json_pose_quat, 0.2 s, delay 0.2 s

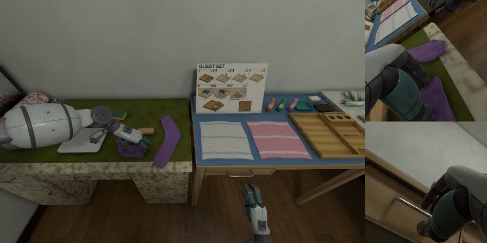R 465 -312 656, 97 1 -24, 24 0 97, 26, tips 21 35 153, 30 81 154, 5 81 154. L 642 239 745, -1 -1 -100, -2 100 -1, 43, tips 22 -26 153, 30 -89 155, 6 -90 154. Base. Head 0 46. Camera 215 0 1396, 70 0 -72, 0 -100 0
{"right": {"position": [0.465, -0.312, 0.656], "rotation": [0.433, 0.555, 0.559, 0.438], "gripper": 0.026, "thumb": [0.021, 0.035, 0.153], "index": [0.030, 0.081, 0.154], "middle": [0.005, 0.081, 0.154]}, "left": {"position": [0.642, 0.239, 0.745], "rotation": [0.003, 0.011, -1.000, 0.004], "gripper": 0.043, "thumb": [0.022, -0.026, 0.153], "index": [0.030, -0.089, 0.155], "middle": [0.006, -0.090, 0.154]}, "base": [0.000, 0.000, 0.000], "head": [-0.002, 0.800]}

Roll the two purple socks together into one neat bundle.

{"right": {"thumb": [0.022, 0.035, 0.153], "index": [0.030, 0.082, 0.154], "middle": [0.006, 0.082, 0.155]}, "left": {"position": [0.642, 0.244, 0.743], "rotation": [0.003, 0.010, -1.000, 0.007], "gripper": 0.031, "thumb": [0.021, -0.032, 0.153], "index": [0.030, -0.081, 0.155], "middle": [0.006, -0.082, 0.155]}}
